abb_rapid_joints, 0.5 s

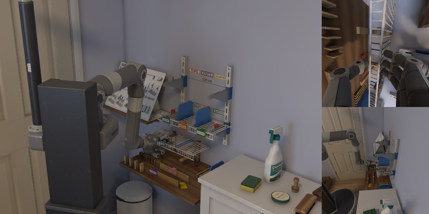R joints 12 83 7 99 46 -85 18, 698 -161 122, 80 -46 -39, 34 -20 92, 38, tips 0 -31 176, 30 30 178, 0 30 178, -30 30 178. Torso joints 928. Base. Camera -1366 -697 1131, 91 25 -34, 26 -97 0
MoveAbsJ [12.1,83.2,7.4,98.6,46.0,-84.6,17.7], vmax, fine, tool0;
g_MoveTo 37.9;
Set_thumb [0.0,-31.4,176.1];
Set_index [30.3,30.0,177.8];
Set_middle [0.0,29.8,177.6];
Set_ring [-30.3,29.6,178.1];
Set_torso [928.2];
Set_base [0.0,0.0,0.0];

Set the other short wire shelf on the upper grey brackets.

g_MoveTo 0.0;
Set_thumb [0.0,-0.4,162.5];
Set_index [30.3,10.0,172.4];
Set_middle [0.0,10.1,172.9];
Set_ring [-30.3,8.9,172.4];
